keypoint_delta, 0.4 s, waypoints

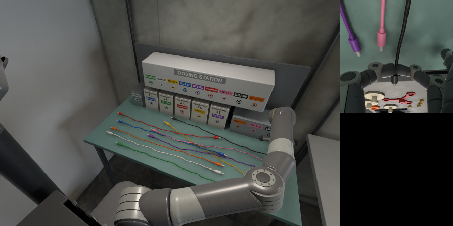R 568 784 535, 30 94 -14, 50 -4 86, 0, tips 0 -13 159, 30 96 176, 0 8 161, -30 94 177. Base. Camera 1648, -1 65 76, 100 2 0

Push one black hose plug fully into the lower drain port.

R495483496505500514499500517t500512493i500499501m500482488r500500501 B500500500
